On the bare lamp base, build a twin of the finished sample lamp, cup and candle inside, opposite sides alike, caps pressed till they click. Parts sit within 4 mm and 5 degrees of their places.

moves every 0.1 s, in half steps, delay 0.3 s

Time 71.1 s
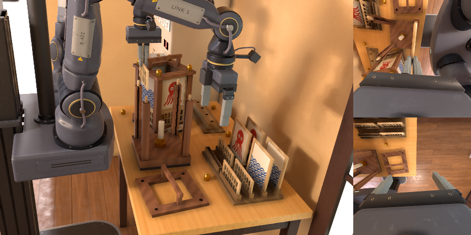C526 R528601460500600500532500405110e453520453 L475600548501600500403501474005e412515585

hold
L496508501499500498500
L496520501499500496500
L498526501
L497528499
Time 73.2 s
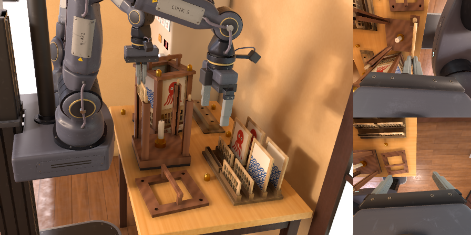C526 R528601460500600500532500405110e453520453 L474618547502600500403501474005e416515581

L498570501503500486500
L498572501505500483500
L498572501505500485500
L498572501504500488508
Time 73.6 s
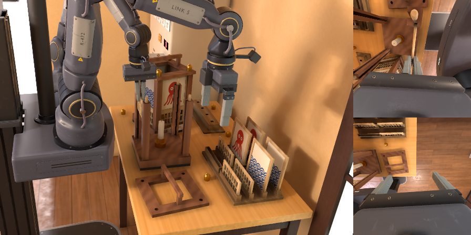C526 R528601460500600500532500405110e453520453 L474634548507600502404507474006e424516574

L499574503501500491500
L498570501
L498558501
L498544501
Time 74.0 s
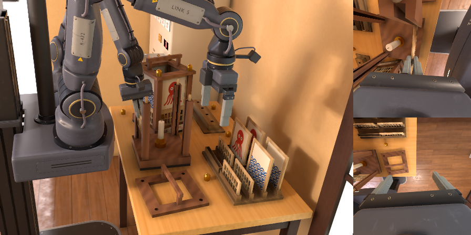C526 R528601460500600500532500405110e453520453 L474650547516599504405517475007e433520559

L498532501
L500524500
hold
L499504503
